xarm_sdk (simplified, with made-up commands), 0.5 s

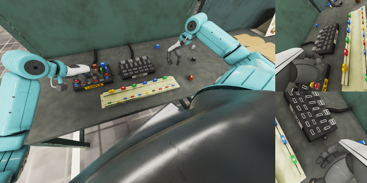R 347 -517 129, -41 0 -91, 91 0 -41, 35, tips 15 22 124, 24 72 126, 6 72 125. L 477 -21 163, 0 0 -100, -43 90 0, 0, tips 33 -78 95, 29 -110 122, 6 -40 64. Base. Camera 109 -38 528, 43 -33 -84, -61 -80 0
right.set_servo_cartesian([347.0, -516.8, 129.1, -156.0, 0.0, 90.1])
right.set_gripper_position(312)
right.move_thumb(15.1, 21.6, 124.5)
right.move_index(23.9, 71.9, 125.6)
right.move_middle(6.1, 71.7, 125.4)
left.set_servo_cartesian([476.8, -21.5, 163.5, -179.8, -0.1, -154.7])
left.set_gripper_position(0)
left.move_thumb(32.6, -78.2, 94.6)
left.move_index(28.8, -110.0, 121.5)
left.move_middle(5.6, -39.9, 63.7)
base.move(0.0, 0.0, 0.0)

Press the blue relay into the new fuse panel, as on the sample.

right.set_servo_cartesian([347.8, -519.6, 126.6, -155.9, -0.2, 90.1])
right.set_gripper_position(309)
right.move_thumb(15.3, 21.6, 124.5)
right.move_index(23.9, 71.1, 125.2)
right.move_middle(6.1, 71.9, 125.4)
left.set_servo_cartesian([477.9, -24.2, 162.4, -180.0, 0.0, -154.7])
left.move_thumb(32.5, -78.4, 94.7)
left.move_index(29.1, -110.4, 121.2)
left.move_middle(5.5, -40.3, 64.0)
base.move(35.7, -112.9, 0.0)
